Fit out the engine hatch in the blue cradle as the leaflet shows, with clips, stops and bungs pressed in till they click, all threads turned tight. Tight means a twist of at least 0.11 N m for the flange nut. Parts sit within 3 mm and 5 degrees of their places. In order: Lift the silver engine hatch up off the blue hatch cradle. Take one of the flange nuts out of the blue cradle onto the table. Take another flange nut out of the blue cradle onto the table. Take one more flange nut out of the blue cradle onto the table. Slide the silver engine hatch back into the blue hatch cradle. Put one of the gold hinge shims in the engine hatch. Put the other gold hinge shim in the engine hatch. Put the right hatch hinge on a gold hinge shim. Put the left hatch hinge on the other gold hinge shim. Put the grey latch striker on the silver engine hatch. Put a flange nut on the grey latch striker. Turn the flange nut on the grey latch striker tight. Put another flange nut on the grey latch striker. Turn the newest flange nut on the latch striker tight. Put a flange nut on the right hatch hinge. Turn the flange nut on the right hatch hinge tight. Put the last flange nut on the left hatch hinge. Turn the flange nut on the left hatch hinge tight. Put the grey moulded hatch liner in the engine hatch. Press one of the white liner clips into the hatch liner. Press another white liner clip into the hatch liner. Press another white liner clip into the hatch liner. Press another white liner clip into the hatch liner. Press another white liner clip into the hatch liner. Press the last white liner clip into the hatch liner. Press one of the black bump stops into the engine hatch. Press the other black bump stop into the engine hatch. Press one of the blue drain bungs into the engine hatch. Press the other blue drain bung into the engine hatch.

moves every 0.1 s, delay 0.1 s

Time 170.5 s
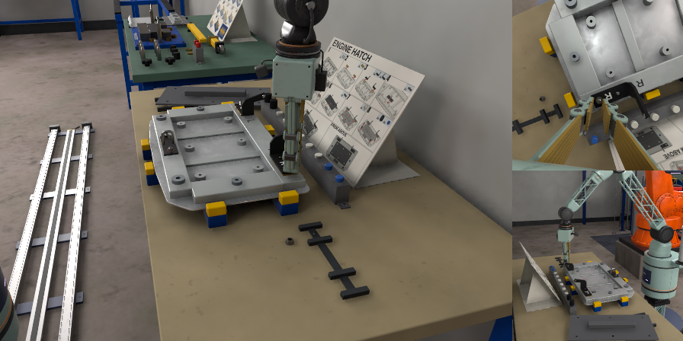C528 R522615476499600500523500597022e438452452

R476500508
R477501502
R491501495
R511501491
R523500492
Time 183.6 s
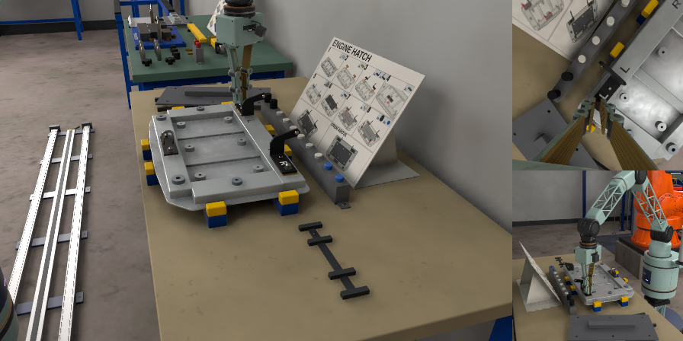C528 R488614581500600500431500428012e419466509

R501502500500528500500
R501502500500535501500
R501502500500537500500
R500502500500537499500
R500502500500537499500
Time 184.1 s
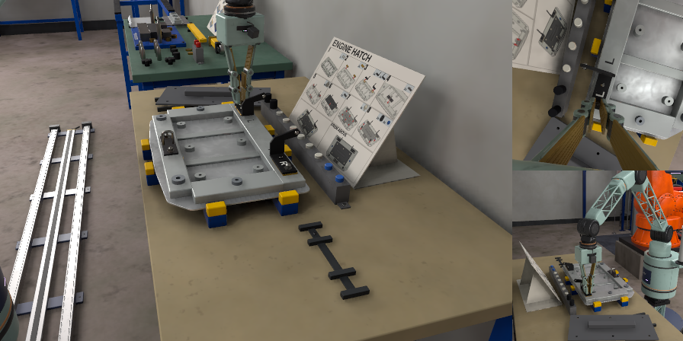C528 R488614581500600500404500472012e419466510

R500502500500536500500
R500502500500536500500
R500502500500536500500
R500502500500537500500
R500502500500537500500
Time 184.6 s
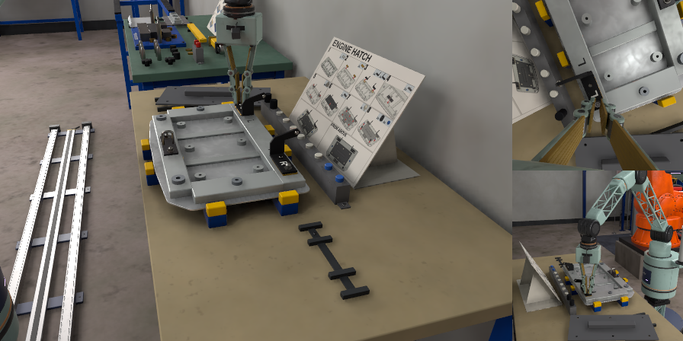C528 R488614581500600499407501536012e419466510

R500502500500537500500
R500502500500536500500
R500502500501537500500
R500502500501537500500
R500502500500534500500
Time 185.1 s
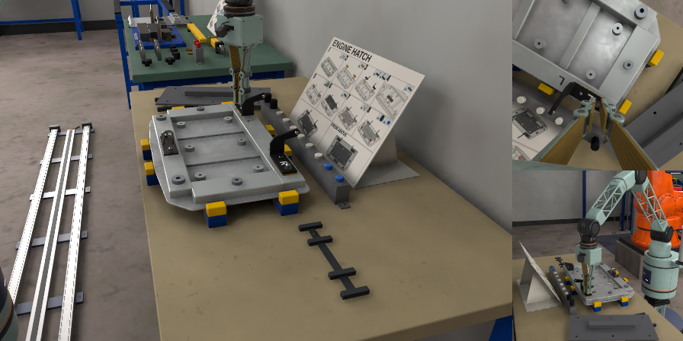C528 R489614581500600500442500582012e419466510

R500502501500522500500
hold
hold
hold
R500502500500500500510
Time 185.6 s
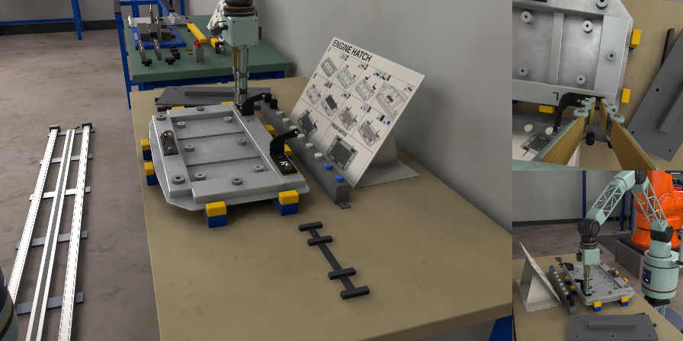C528 R489614581500600500472500596012e419466510

hold
hold
hold
hold
hold
R504501501
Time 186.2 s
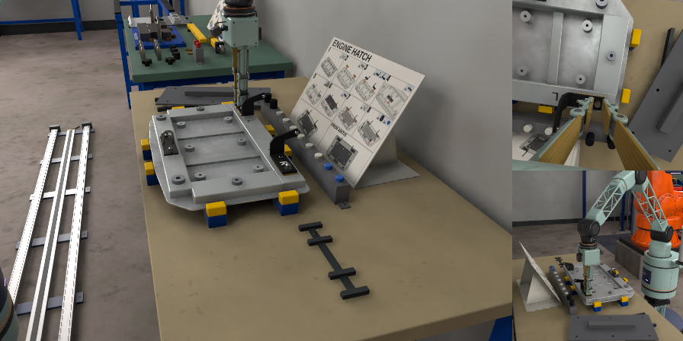C528 R489614581500600500472500596022e420466510

R510502503
R511503504
R506502505
R494500502
R480499497
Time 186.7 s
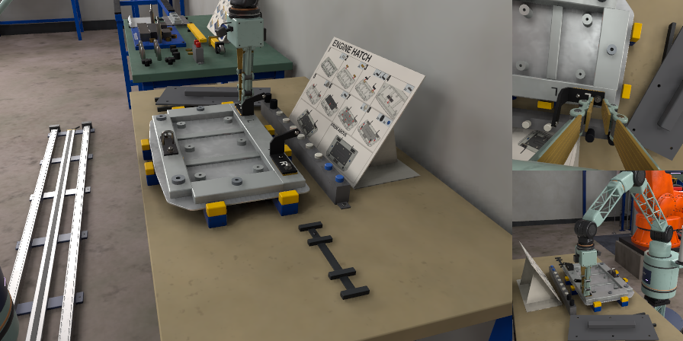C528 R491615583500600499472500596022e421468511

R477499492
R486499491
R505500494
R521500501
R523501507
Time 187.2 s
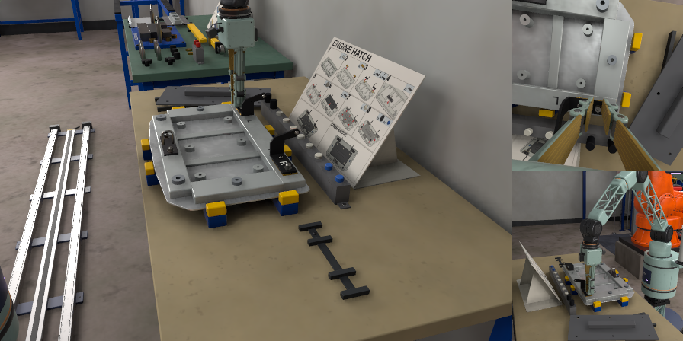C528 R488615580501600500471500596022e419466509

R513501509
R495500505
R479500499
R477499493
R487499491
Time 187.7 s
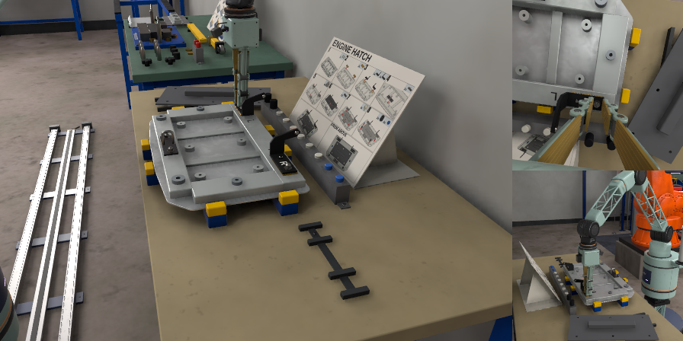C528 R486615581500600500472500596022e418465510

R505500494
R521500501
R524501508
R514501509
R495500505
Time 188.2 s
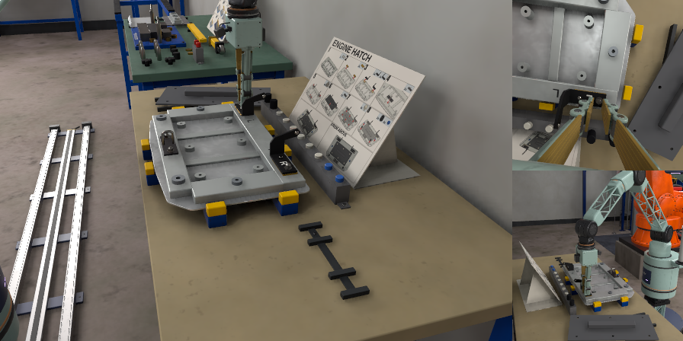C528 R492615581500600500472500596022e421467510

R479500499
R476499493
R487499491
R505499494
R521500501
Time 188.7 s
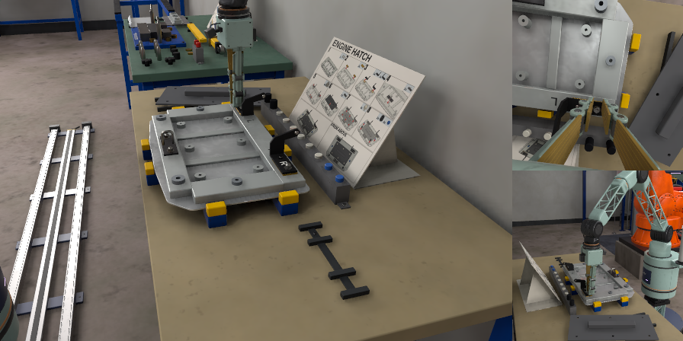C528 R486615580501600500472500596023e418464509

R524501507
R514501509
R495501505
R479500499
R477499492
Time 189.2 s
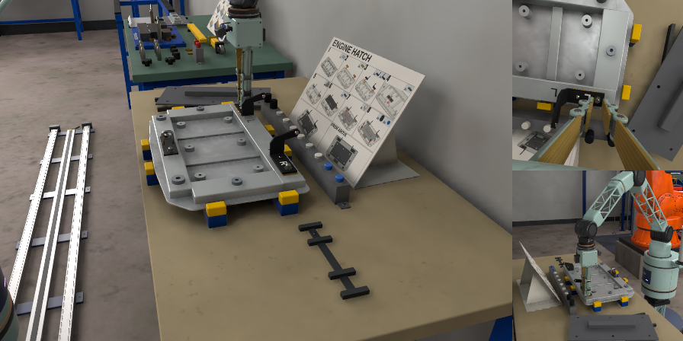C528 R490615582500600499472500596023e421468511

R487499491
R504499495
R521500502
R524501507
R514501509
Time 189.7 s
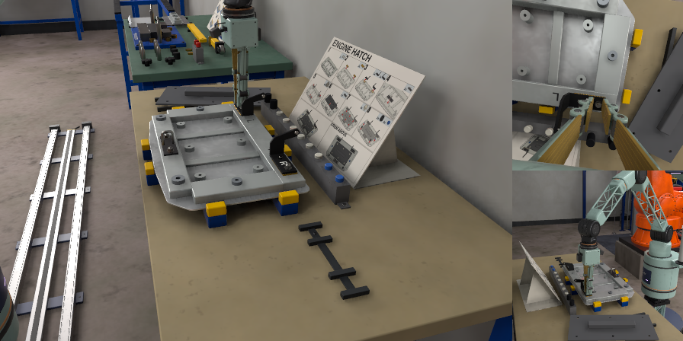C528 R490615581501600500472500596022e419465509

R495500506
R478500499
R476499492
R487499490
R506500495
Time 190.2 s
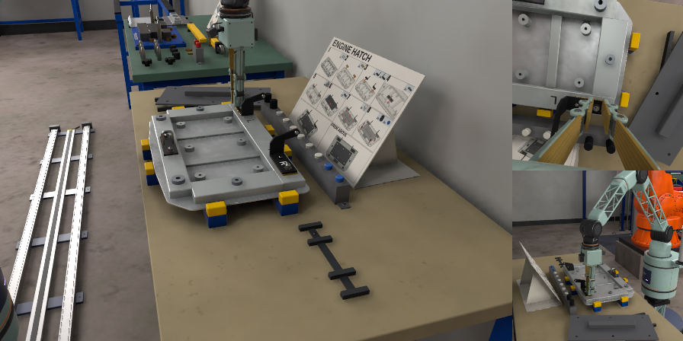C528 R485615580501600500472500596022e417464509

R521500502
R523501508
R513502509
R495501505
R479500499
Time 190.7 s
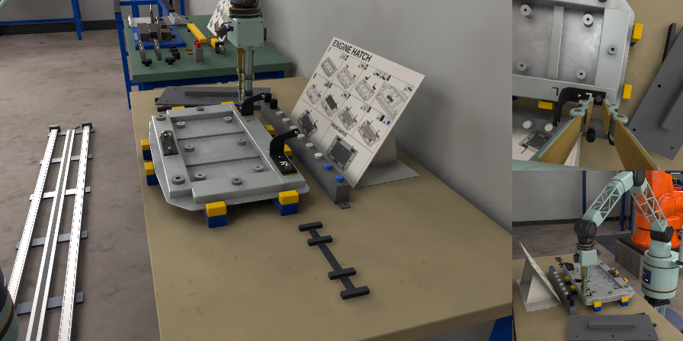C528 R492615582499600500472500596022e422469511

R477499492
R487499491
R506499495
R522500502
R523501507
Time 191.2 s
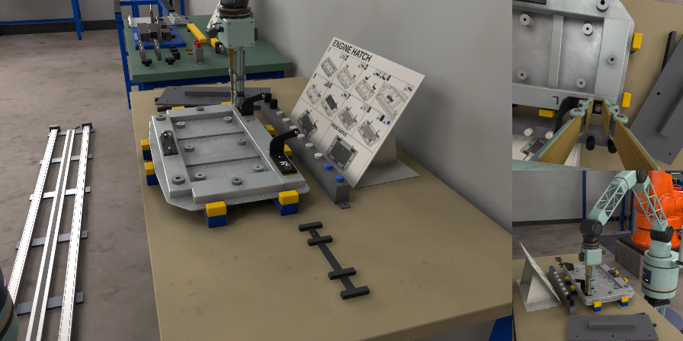C528 R487615580501600500472500596022e418464509

R513502509
R495501506
R479501499
R477500492
R486499491
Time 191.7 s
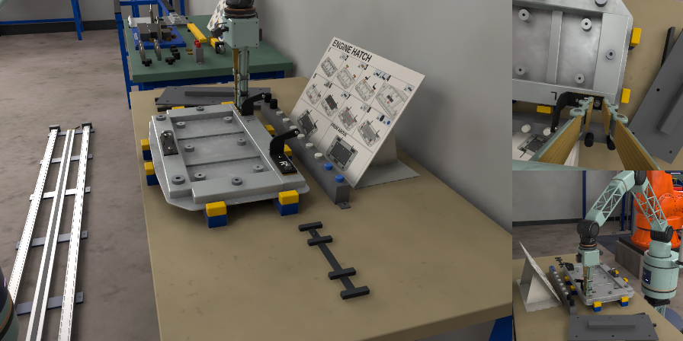C528 R486615581500600500472500596022e418465510

R506500495
R522500501
R524501508
R513502509
R495502506
